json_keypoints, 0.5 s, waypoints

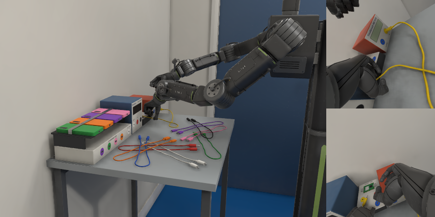R 655 -91 982, 40 74 -55, 84 -53 -10, 6, tips 15 26 91, 15 53 92, 5 37 62, -8 34 55, -18 32 50. L 630 2 840, 14 10 -98, -74 67 -4, 9, tips 15 -24 91, 15 -55 92, 5 -36 62, -9 -34 56, -18 -33 50. Base. Camera 175 1392 1255, 27 -93 -24, -96 -28 1
{"right": {"points": [607.0, -179.1, 1047.7, 644.0, -84.0, 983.2, 665.8, -97.7, 980.6], "thumb": [14.7, 26.3, 90.6], "index": [15.3, 53.2, 92.1], "middle": [5.2, 36.5, 62.1], "ring": [-8.3, 33.5, 55.1], "little": [-17.7, 32.3, 49.5]}, "left": {"points": [613.4, -10.5, 958.4, 619.5, 11.9, 839.8, 641.3, -7.9, 840.8], "thumb": [14.7, -23.7, 90.9], "index": [14.6, -55.2, 92.1], "middle": [5.4, -36.4, 62.5], "ring": [-8.6, -34.0, 55.6], "little": [-18.2, -32.6, 50.1]}, "base": [0.0, 0.0, 0.000]}

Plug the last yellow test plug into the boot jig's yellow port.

{"right": {"points": [607.8, -180.4, 1047.2, 644.2, -84.7, 983.3, 666.4, -98.7, 980.4], "thumb": [14.8, 25.5, 90.6], "middle": [5.2, 36.5, 62.2], "ring": [-8.3, 33.5, 55.3], "little": [-18.3, 32.6, 48.8]}, "left": {"points": [611.9, -10.4, 957.0, 622.3, 8.8, 838.5, 638.4, -5.6, 839.6], "thumb": [14.8, -28.7, 90.9], "index": [15.6, -49.2, 92.1], "middle": [5.3, -36.6, 61.8], "ring": [-8.8, -34.0, 54.6], "little": [-17.8, -33.1, 49.8]}, "base": [-0.2, 0.1, 0.000]}
